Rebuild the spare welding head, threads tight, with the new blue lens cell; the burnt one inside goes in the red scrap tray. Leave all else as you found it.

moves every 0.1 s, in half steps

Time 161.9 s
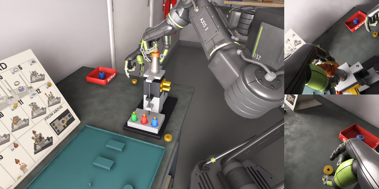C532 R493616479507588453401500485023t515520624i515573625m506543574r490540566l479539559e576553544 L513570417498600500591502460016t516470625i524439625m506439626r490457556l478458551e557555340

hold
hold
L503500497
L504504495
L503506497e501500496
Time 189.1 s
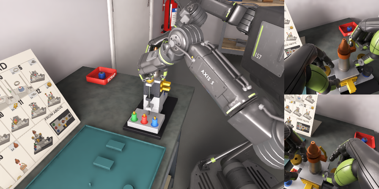C532 R514580425483588456407500536014t517528624i515570625m506543574r490540566l478540559e550529513 L512581409518588543593499462016t515477624i516435624m507456574r490460566l479461559e569572323

R543498491t498497500 L462500509i500499500
R533498502t498495500 L471498499i499495501
R520498510 L485496489
R512498516 L491496481i499496501
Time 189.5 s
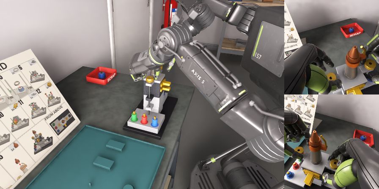C532 R520580425483588456407500536020t515524624i516573626m506543574r490540566l478540559e550528513 L506581408519588543592499462021t517479625i515431625m507456574r490460566l479461559e567572326

R511498518 L492498479
R515498519i499496499 L490498478t497496499i500499500
R517500520i499493499 L488498479t496493499
R518500516i499490498 L485498483t495490498
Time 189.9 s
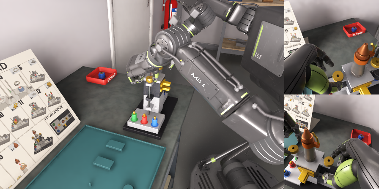C532 R522580429482588456407500536022t515523624i515577626m506543574r490540566l478540559e552529517 L504582404519588543593499462026t516484625i515430625m507456574r490460566l479461559e568572325

R517498512i500488498 L486496485t496488498
R507498511i501488498e509494511 L498496487t498488498
R496498513i501489499 L511498487t501492499
R493498508 L514498490t502497500
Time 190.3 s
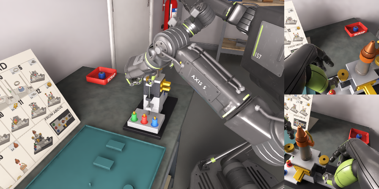C532 R522580432483588456407500536016t515523624i515566624m506543573r490540566l478540559e554529520 L504582401518588543593499462014t513472623i515430625m507456574r490460566l479461559e568571324

Ri500499500 Lt502503501
Ri500504501 L503498499t502505501
R502498501i500505501
hold
